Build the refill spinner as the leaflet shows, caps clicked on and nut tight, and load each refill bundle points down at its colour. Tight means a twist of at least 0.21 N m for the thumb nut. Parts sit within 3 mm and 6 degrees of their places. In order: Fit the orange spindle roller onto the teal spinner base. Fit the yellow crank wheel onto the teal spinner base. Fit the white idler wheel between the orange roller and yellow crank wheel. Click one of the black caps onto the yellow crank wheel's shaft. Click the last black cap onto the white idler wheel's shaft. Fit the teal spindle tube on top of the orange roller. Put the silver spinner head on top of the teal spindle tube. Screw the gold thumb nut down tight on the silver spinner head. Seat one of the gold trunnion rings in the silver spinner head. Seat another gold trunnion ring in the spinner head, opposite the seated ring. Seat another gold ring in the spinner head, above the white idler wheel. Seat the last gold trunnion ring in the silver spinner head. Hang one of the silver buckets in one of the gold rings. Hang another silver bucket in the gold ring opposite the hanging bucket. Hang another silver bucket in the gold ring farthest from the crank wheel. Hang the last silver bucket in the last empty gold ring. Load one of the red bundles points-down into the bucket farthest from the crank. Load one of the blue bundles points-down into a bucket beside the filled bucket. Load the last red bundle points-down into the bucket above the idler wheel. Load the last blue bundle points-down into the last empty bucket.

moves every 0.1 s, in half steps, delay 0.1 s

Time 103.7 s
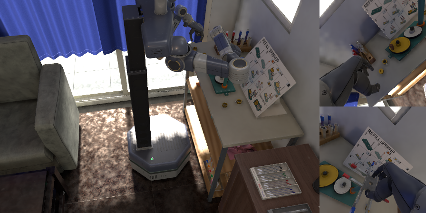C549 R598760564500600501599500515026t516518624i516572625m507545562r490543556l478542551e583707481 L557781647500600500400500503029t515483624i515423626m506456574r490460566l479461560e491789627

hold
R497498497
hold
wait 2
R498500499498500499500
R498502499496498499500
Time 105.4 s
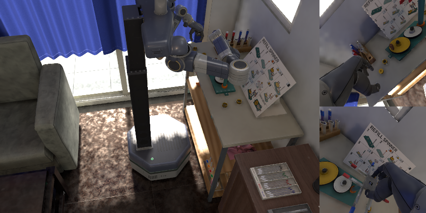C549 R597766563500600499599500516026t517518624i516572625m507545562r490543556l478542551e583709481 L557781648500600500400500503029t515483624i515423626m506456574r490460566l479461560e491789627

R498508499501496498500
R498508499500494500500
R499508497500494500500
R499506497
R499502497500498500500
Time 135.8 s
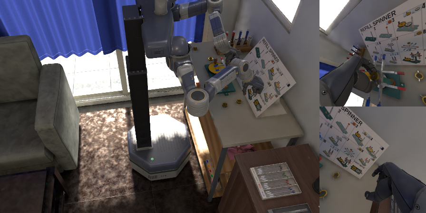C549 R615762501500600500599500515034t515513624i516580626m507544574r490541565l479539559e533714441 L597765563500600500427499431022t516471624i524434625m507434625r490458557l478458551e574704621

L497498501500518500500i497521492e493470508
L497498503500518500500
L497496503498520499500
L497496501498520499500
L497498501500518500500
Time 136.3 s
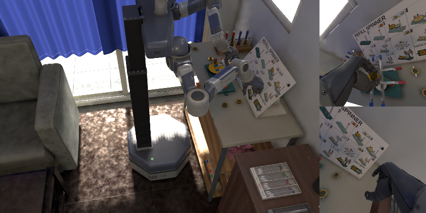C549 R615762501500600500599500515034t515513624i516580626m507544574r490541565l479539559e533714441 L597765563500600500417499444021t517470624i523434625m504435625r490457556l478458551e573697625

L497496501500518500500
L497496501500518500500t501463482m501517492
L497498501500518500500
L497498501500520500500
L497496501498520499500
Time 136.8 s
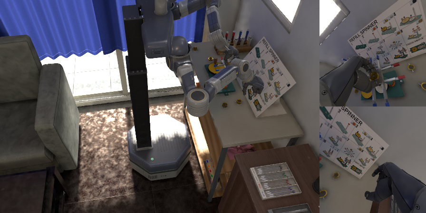C549 R615762501500600500599500515034t515513624i516580626m507544574r490541565l479539559e533714441 L597765563499600500408499461021t517470624i523434625m504435625r490457556l478458551e572697629

L497496501498518499500
L497498501500518500500t500463482
L497496501500516500500
hold
hold
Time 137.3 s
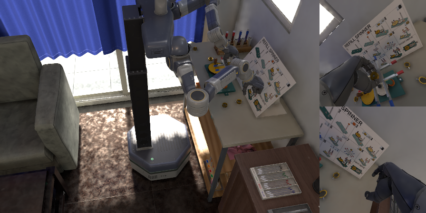C549 R615762501500600500599500515034t515513624i516580626m507544574r490541565l479539559e533714441 L597765563499600500403499476021t517470624i523434625m504435625r490457556l478458551e571697634

Lt499463482
hold
hold
hold
hold
L498496499501506498500t498463482
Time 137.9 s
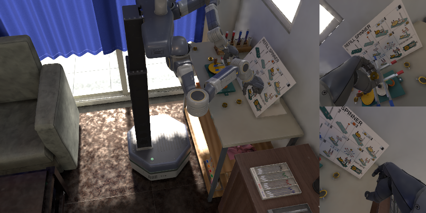C549 R615762501500600500599500515034t515513624i516580626m507544574r490541565l479539559e533714441 L597765563499600499403499476021t517470624i523434625m504435625r490457556l478458551e571697634

L497496501501512498500
L497496501500516500500
L497496501500518500500
L497496501498518499500
L497496501498518499500
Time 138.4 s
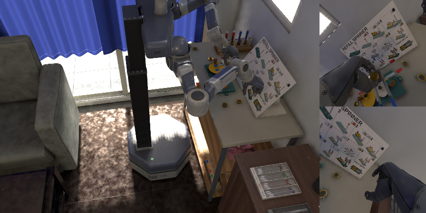C549 R615762501500600500599500515034t515513624i516580626m507544574r490541565l479539559e533714441 L597765563500600500401500486021t516470624i523434625m504435625r490457556l478458551e571697637

L497496501500520500500
L497496501500520500500
L497496501500518500500
L497496501500518500500
L498496499500516500500t497464483
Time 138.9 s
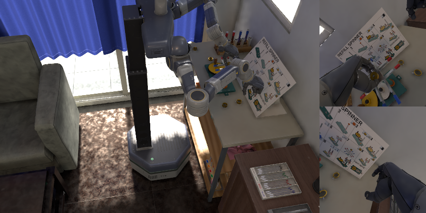C549 R615762501500600500599500515034t515513624i516580626m507544574r490541565l479539559e533714441 L597765563500600500400500503021t516470624i523434625m504435625r490457556l478458551e569698642

L499496502500512500500
L499496502498510499500
L499496502498508499500
L497496501500506500500
L497496501501506498500t495464482m502518492
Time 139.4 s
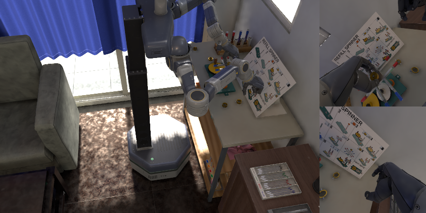C549 R614762501500600500599500515034t515513624i516580626m507544574r490541565l479539559e533714441 L597765563499600499401499513021t517470624i523435625m504435625r490457556l478458551e568699645

L499496502500510500500e495494509
L499496502500516500500e493494517
L497496501500520500500
L498496499498520499500t495463482m500517492
L496496499498516499500
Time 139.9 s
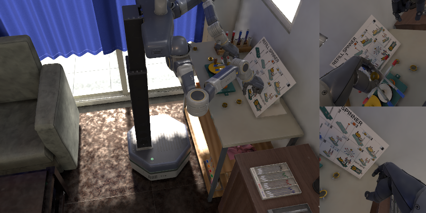C549 R615762501500600500599500515034t515513624i516580626m507544574r490541565l479539559e533714441 L597765563500600500403500523021t515471624i524435625m506435625r490457556l478458551e567698648

hold
hold
L497496497500504500500m499516493
L497496497500510500500
L496496499500514500500
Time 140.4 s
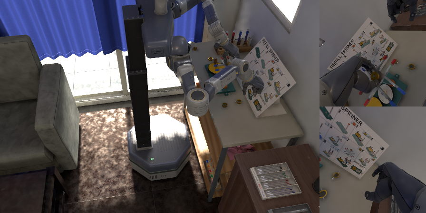C549 R615762501500600500599500515034t515513624i516580626m507544574r490541565l479539559e533714441 L597765564500600500404500529021t515471624i524435625m507435625r490457556l478458551e566699649

L496496499498516499500
L497496497498518499500
L495496496500520500500t504464484i497521492
L491496495499518502500t517469486i497521492m499517491
L493498502500496500500t513489496i497520493m498517492
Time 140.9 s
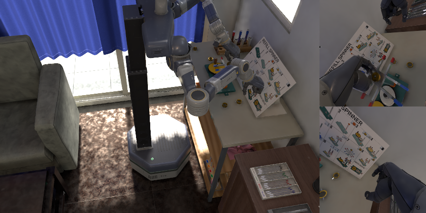C549 R615763502500600500599501515034t515513624i516580626m507544574r490541565l479539559e533714441 L598765564500600500409500542000t505445613i523438624m507440624r490457556l478458551e565700653

Lt512489495
Lt511488495i498518493m497519491
Lt511487493i498519492m500520489
Lt510487493m501521489
Lt509487493i497520492m502522489
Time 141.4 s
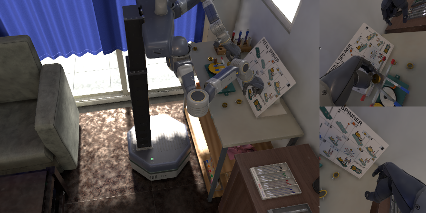C549 R615762501500600500599500515034t515513624i516580626m507544574r490541565l479539559e533714441 L599764563501600500409501540000t510443614i523442625m503440625r490457556l478458551e565700652

Lt505491495m503514493
Lt503497500i496516494m502510496r500499498l500499498
L480496504t501505504i492510495m501506497l500500499
L480486504t499519510i494502498m502497500r500501502l500501501
L484480505t499533512i498489500m502483502r500501505l501501505
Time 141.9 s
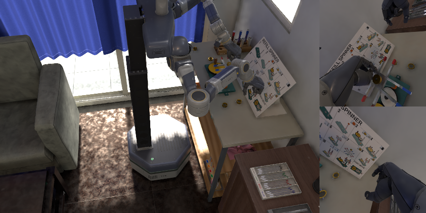C549 R615763501499600500599501515034t515513624i516580626m507544574r490541565l479539559e533714441 L600764563501600500408501540000t517434610i527446625m503451622r490456555l478458550e565700652

L486480504t500540512i499485500m502479502r500503508l501502506
L492488504500486500500t499538510i501483502m502481502l501502507
L499498502500454500500t499523503i499489500m501488501r500501503e515482459
L502502501499428502500i499495500r500500502
L500500500499420502500r500500502l500500501e527490423
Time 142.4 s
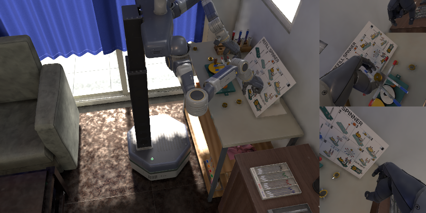C549 R614762502500600500599500515034t515513624i516580626m507544574r490541565l479539559e533714441 L597761564501600500403501526036t515477624i525427626m506426625r490459563l479461558e566697649

L497498501500418500500l500500501
L495498503500418500500r500500502e521500416
L492500504502432501500
L490500505502464501500
L488500505501490503500
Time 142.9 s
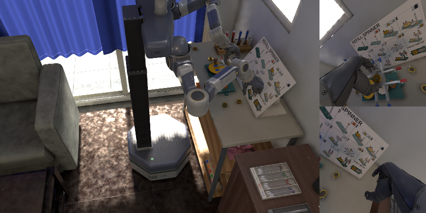C549 R614762501500600500599500515034t515513624i516580626m507544574r490541565l479539559e533714441 L597761563500600499411500454042t515482624i524425625m506424625r490459566l479461560e572696629

L490498505
hold
hold
L498500499
hold
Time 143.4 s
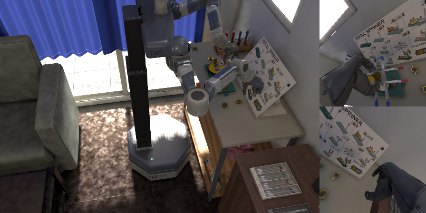C549 R614762501500600500599500515034t515513624i516580626m507544574r490541565l479539559e533714441 L596761564499600500413499450042t515482624i524425625m506424625r490459566l479461560e572697628

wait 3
L497500503
hold
hold
L500514500501500498500t500498500i500502500m500502500
L503528497t500496500i500505500m500505500
